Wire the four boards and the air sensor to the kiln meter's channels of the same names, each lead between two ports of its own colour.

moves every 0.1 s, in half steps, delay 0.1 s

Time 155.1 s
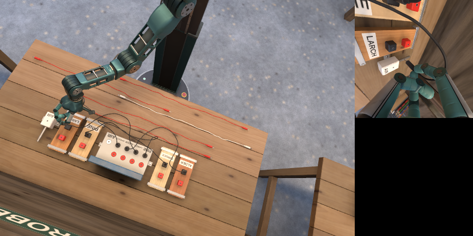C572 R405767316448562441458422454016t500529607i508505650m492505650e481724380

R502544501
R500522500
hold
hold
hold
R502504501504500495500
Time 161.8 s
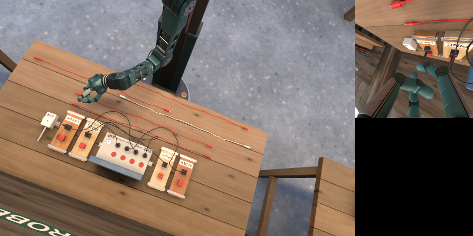C572 R424764346427551454550493414025t500529607i514508652m486508652e519745405

R496536500558480518500
R494538499559480516500
R495538497560478514500
R493536497560478514500
R492536498560478514500
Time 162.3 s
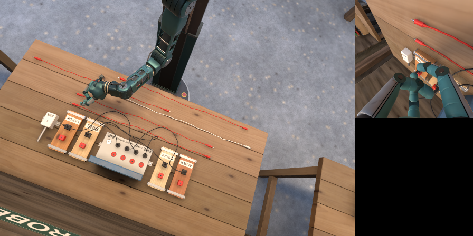C572 R422775347426562473563549440025t500529607i514508652m486508652e518745403

R492538498560478512500
R491540496561480510500
R491540496559480510500
R492534498552482506500
R494530499542486504500
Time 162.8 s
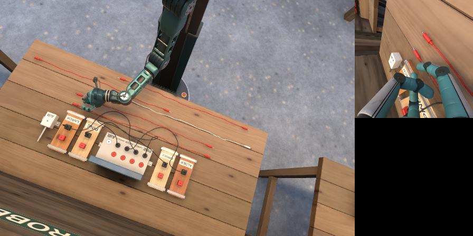C572 R420785347424564494565575487025t500529607i514508652m486508652e515744398

R492526498527490504500
R494522499514494502500
R496514500
hold
hold
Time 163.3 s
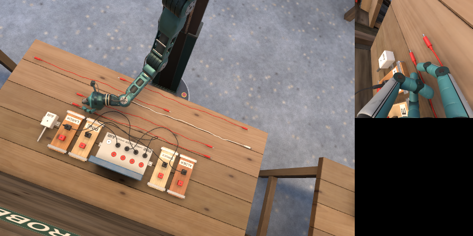C572 R419790347423564499564577501025t500529607i514508652m486508652e513743396

hold
R479506502501500498500
R462510500
R461514500499500497500
R474518499
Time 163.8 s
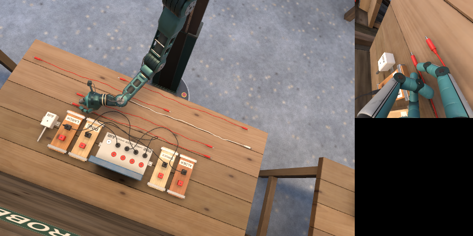C572 R413792347424565499565576501025t500529607i514508652m486508652e509742393

R487518499
R496518500
R500510500
hold
Ri502501502m499501502
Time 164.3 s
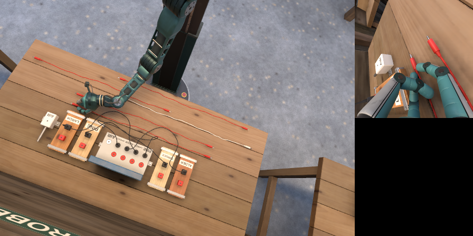C572 R411794347424564499564576500023t500529607i513507652m487508652e506740391

Ri503502502m498501502
Ri504502503m497502503
Ri505503503m496502502
Ri493496500m507496499
Rt500500499i482490488m518489488
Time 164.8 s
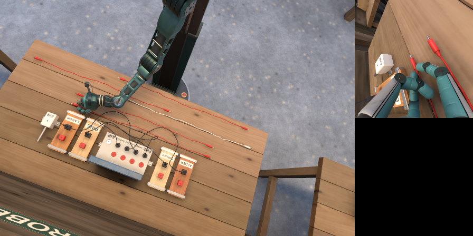C572 R411794347424564499564576500022t500529607i512507653m488507653e506740391

Ri483490488
Ri488494491m512494491
Rt500500501i489495494m511495494
Ri490495494m510495494
Ri490495494m510495494
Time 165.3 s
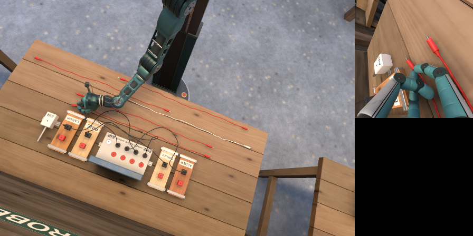C572 R411795347424565499565576500016t500529607i508505650m492505651e506740391

hold
hold
hold
R500484500497502501500
R499464502490504502500
R499448502474510504500
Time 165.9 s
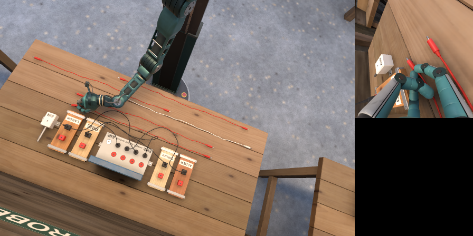C572 R411793347424565499565576499016t500529607i508505651m492505651e507741391

R499440502458514505500
R499434502444518507500
R499432502438520507500
R503430499437520504500
R506432496437518502500
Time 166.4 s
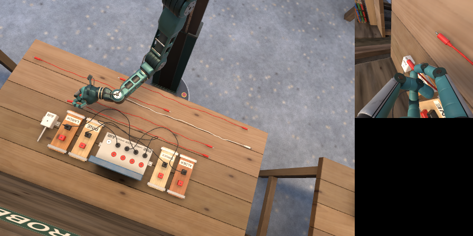C572 R411774347419555481557566451016t500529607i508505651m492505651e512743397

R514438484436514499500
R525444474435512497500
R535452463435510492500
R541460453435508488500
R546470448437506484500
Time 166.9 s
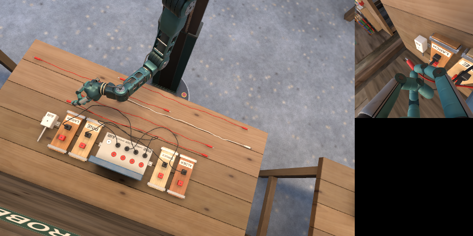C572 R418759338418541460552523417016t500529607i508505650m492505651e515744399

R549476446438506481500
R550480444439506474500
R551480442440506472500
R552480440442508469500
R553480436445508466500
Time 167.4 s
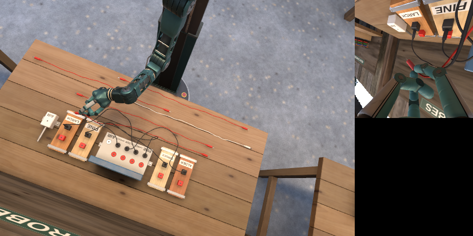C572 R432753323423532445544463418016t500529607i508505650m492505651e517744395

R556478435448508461500
R557478434449510457500
R559476433453510454500
R562474427456510451500
R566474423462508448500
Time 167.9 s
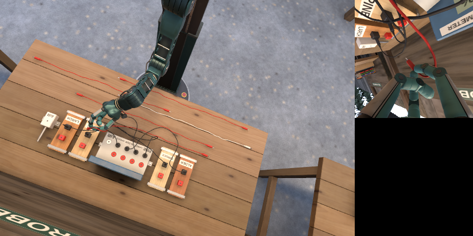C572 R448747305430534437512419442016t500529607i508505650m492505651e515741386

R571476416469508444500
R576490412484508440500
R570510413498510437500
R547550440514512445500
R520588472524512456500
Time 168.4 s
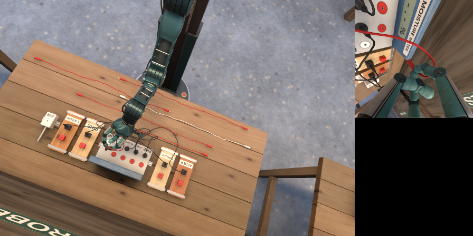C572 R465747285445556438467417455016t500529607i508505650m492505651e511732370

R505602494519506473500
R500592500
R500570504
R501546503
R500524500500500500500
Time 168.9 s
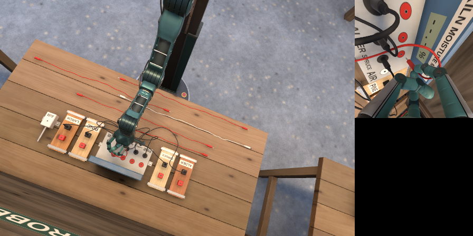C572 R467771283453570447453429448016t500529607i508505650m492505651e509729365

hold
hold
hold
hold
hold
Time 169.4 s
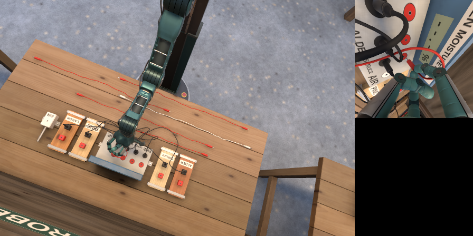C572 R466772283453570447453429448016t500529607i508505650m492505651e509729365

hold
R500502500506500501500
R500506500513500501500
R500506500
R500506500504500500500
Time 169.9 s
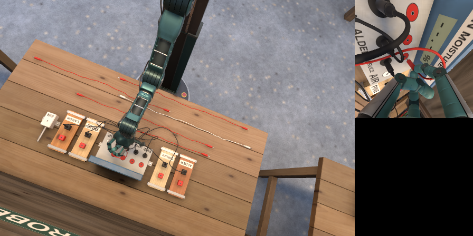C572 R466773283452573451453432444016t500529607i508505650m492505651e509727363

R500506500
R500508500
R500510500
R500512500
hold
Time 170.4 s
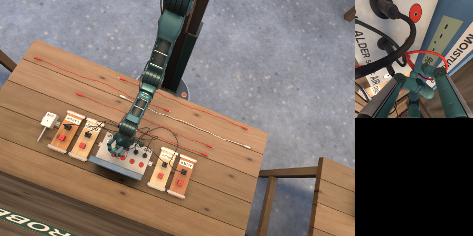C572 R466775283452573451453432444016t500529607i508505651m492505650e509726363

hold
R499506502
hold
hold
R501510503
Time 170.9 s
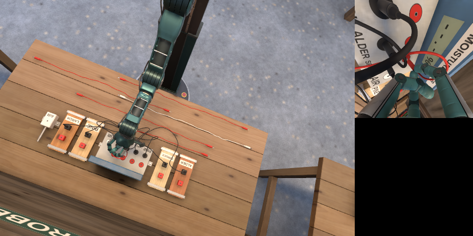C572 R466775283452573451453432444016t500529607i508505651m492505650e509727363

R502516501
R502520501
R499520502
R499520502
R501524503
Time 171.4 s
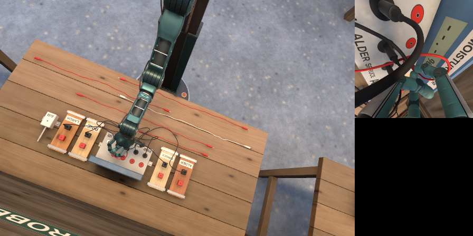C572 R466776283452572450453431445016t500529607i509505650m492505650e509727363

R501528503
R500532504
R500534504t500500498
R500538504
Rt500500499
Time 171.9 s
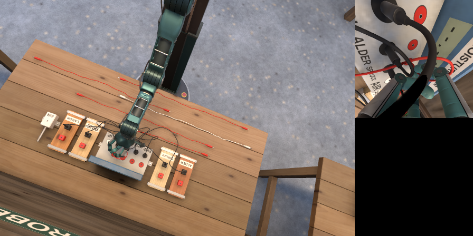C572 R466778283451572450454430445016t500529606i509505650m492505650e509727363

hold
Rt500500502
hold
Rt500500501i496498498m504498498
Ri509505499m491505499
Rt500500498
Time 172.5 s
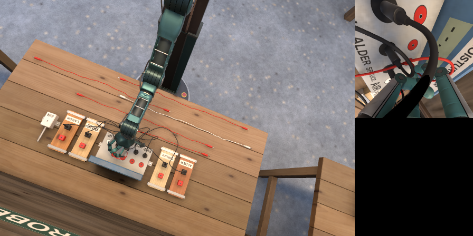C572 R467779283452572450454430445019t500529607i510506649m490506649e509727363

R500526500i509505499m491505499
Ri508505500m492505500
Ri503502503m497502503
Ri499500503m500500503
Rt500500501i497498503m503498503
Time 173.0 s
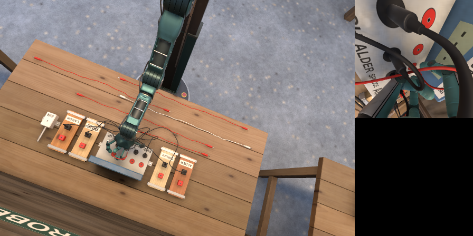C572 R467782283452573451453432444034t500529605i520512651m480512651e509727363

R498500499
hold
Rt500500501
hold
hold
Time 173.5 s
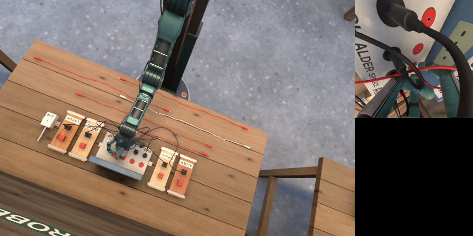C572 R466782283452573451453432444030t500529606i517510652m483510652e509727363

R509482509
R518462517
R529438529
R537422539496500500500
R543418542474504499500
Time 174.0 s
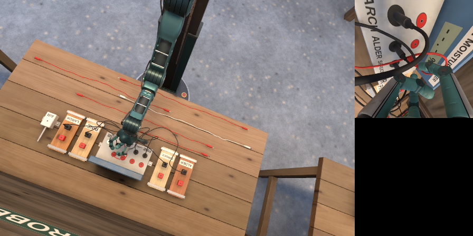C572 R471772287452573451453432444030t500529607i517510652m483510652e511730366

R548426540456506495500
R573444533448504485500
R600460526445502475500
R620480516451500462500
R628496508460500453500
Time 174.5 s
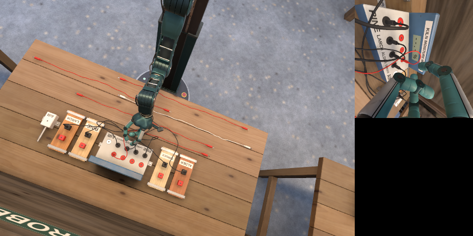C572 R494756296461553425438424479030t500529607i517510652m483510652e521743391

R626506503470500445500
R621508500477500439500
R615508500485502436500
R608508499491502434500
R606510500497502435500
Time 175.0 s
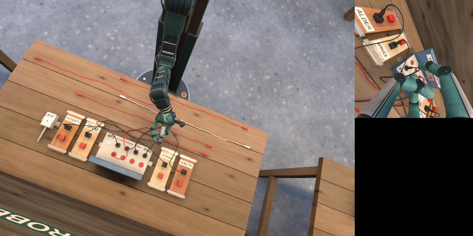C572 R526757296487552416407464492030t500529607i517510652m483510652e526746403

R603510501503502435500
R599508499508502435500
R596508498511502437500
R594510497518502438500
R593512499521502439500
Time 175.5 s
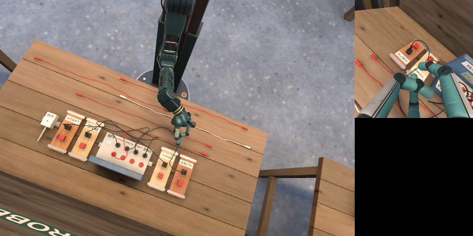C572 R553759296517558420403522495030t500529607i517510652m483510652e528746405

R591520498527502442500
R586530495531502446500
R570544492538506451500
R552560491542510456500
R532572488545514459500
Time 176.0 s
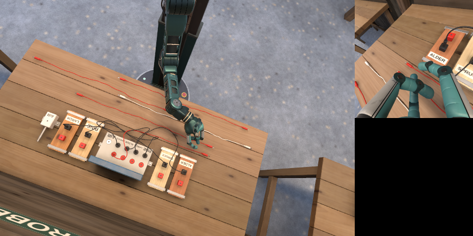C572 R573768295541565436421561511030t500529607i517510652m483510652e529745400

R518576489545518464500
R511570490542516471500
R509560489534514478500
R507546490519508487500
R507536494
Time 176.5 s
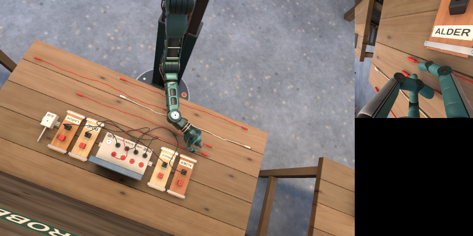C572 R578787292554572455445570546030t500530607i517510652m483510652e530743390

R503520497
hold
R500500500
hold
Ri496498500m503498500
hold
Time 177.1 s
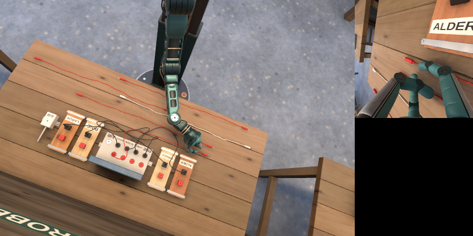C572 R579790292554572455445570546029t500529607i517510652m483510652e531743389

hold
hold
hold
hold
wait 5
R513504486502500501500
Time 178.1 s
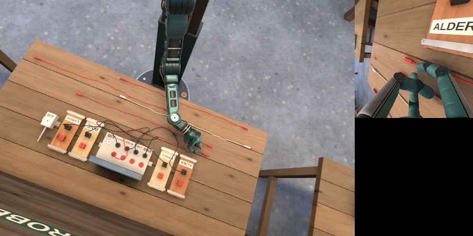C572 R579790292554572455445570546024t500529607i514508652m486508652e531743389

R527510475
R528514473
R519518482
R510518492500502500500
R505518498
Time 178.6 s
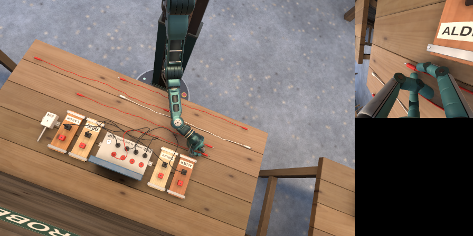C572 R584793287553572456445569546024t500529607i514508652m486508652e533740382

R500510500
Ri501501501m499500501
Ri502501502m498501502
Ri503502503m497502503
Ri505503503m496502503
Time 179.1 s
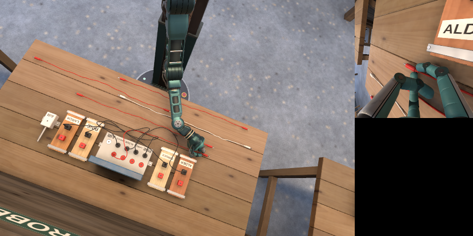C572 R584794286553572455445570546023t500529607i512507652m487507652e534739380

Rm495503504
R500508500t500500499i494497500m506496500
Ri483490489m518490489
hold
Ri488494491m512494491
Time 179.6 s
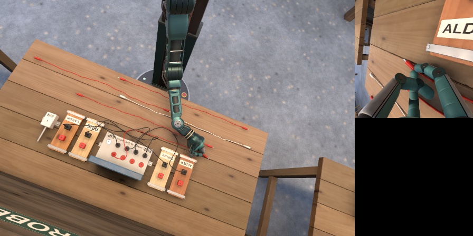C572 R584795286553572455445569547015t500529606i508505651m493504651e534739380

Rt500500501i490496494m510495494
Ri491496495m509495494
Ri491496495m509495494
hold
hold
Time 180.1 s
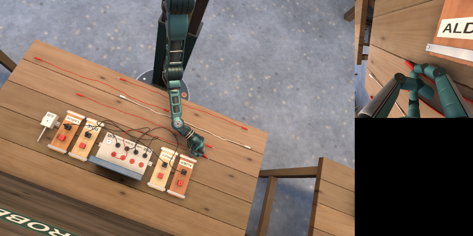C572 R584795286553572455445569547015t500529607i508505650m492504650e534739380

hold
R500484500497498503500
R500466500491496505500
R502454501477490512500
R501450503464484521500
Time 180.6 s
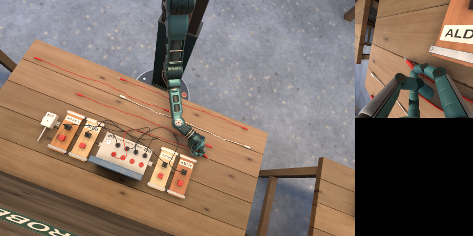C572 R584790286552571453442570542014t500530607i507504650m493504650e533740382

R501446503456480528500
R502442501453480531500
R502442501449480534500
R500442500449480534500
R496442498450480537500
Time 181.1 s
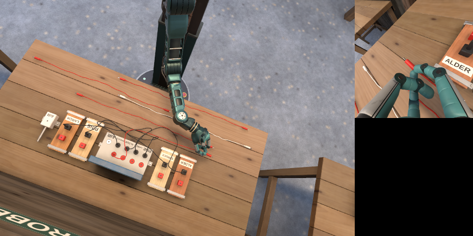C572 R584774286542559431418557497014t500529607i507504650m493504650e532743390

R490446498452482537500
R479450493453484540500
R469456486455486541500
R461462480458488544500
R454470477459490547500
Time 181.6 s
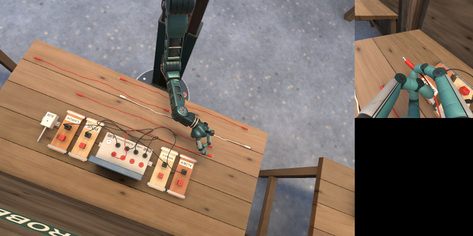C572 R578761283534540415406514469014t500530607i507504650m493504650e531743392

R448474474460490548500
R444478472464490550500
R444480472467488553500
R444482472469488554500
R441482471471486555500
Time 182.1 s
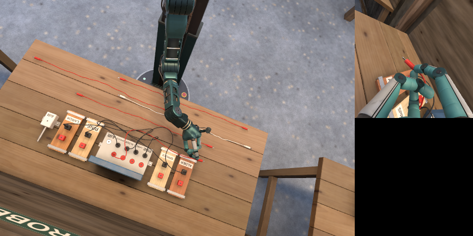C572 R563754276529525408416459463014t500529607i507504650m493504650e529742388

R439482470474486556500
R439480470478486558500
R437478469480484557500
R434478467482482558500
R432480467486482560500
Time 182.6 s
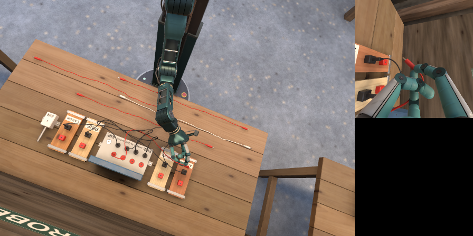C572 R546749268531521407456417466014t500530607i507504650m493504650e525739379

R426478464490482559500
R423480461497480558500
R425500461510478555500
R434526466522478552500
R459560479528478539500
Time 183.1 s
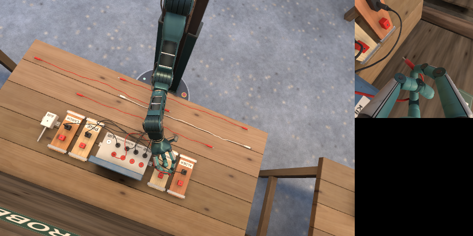C572 R527749259534541415510409460014t500529607i507504650m493504650e519729362

R484584491529482524500
R498592499517490512500
R502584501
R501568503502500501500
R501544503
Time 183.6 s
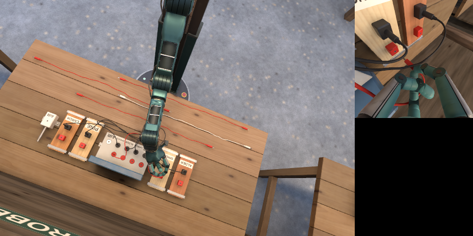C572 R525771258536555425524417450014t500529607i507504650m493504650e519724357

R500522500
hold
hold
hold
R499500502495500502500
R499502502488500501500
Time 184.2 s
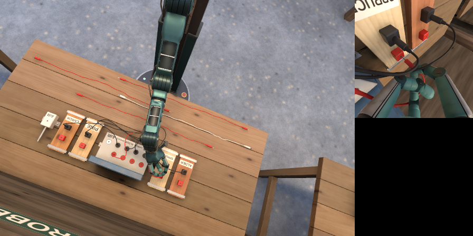C572 R525773258536555425524417450014t500529607i507504650m493504650e519725358

R498504504487500500500
R499502502488500501500
R499504502493500501500
R500506500
R500508500
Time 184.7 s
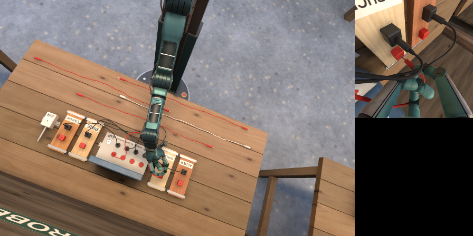C572 R525774258535549420525413458014t500530607i507504650m493504650e519728362

R500510500
R500510500
R500510500
R500508500
hold
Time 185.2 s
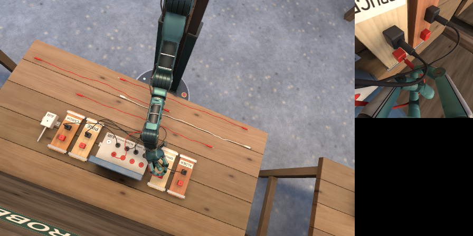C572 R525776258535548420525413458014t500529607i507504650m493504650e519728362

hold
hold
hold
hold
hold
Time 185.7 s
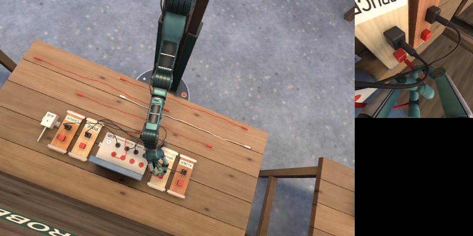C572 R525776258535549420525413458014t500530607i507504650m493504650e519728361

hold
hold
hold
R500502500
hold
